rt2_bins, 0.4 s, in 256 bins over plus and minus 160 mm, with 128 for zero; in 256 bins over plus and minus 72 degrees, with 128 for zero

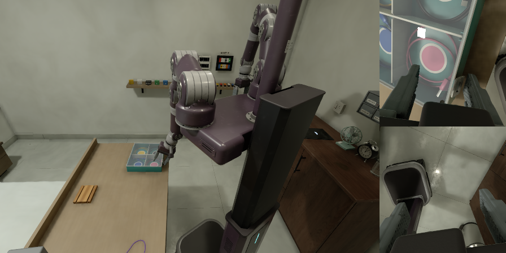R 342 -410 357, 0 0 -100, 0 -100 0, 94. L 403 154 45, 24 36 -90, -50 -75 -43, 60. Base. Camera -366 533 815, 67 -52 -53, -59 -81 4

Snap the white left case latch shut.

0 128 128 128 128 128 128 0 128 129 128 128 128 128 141 128 128 128
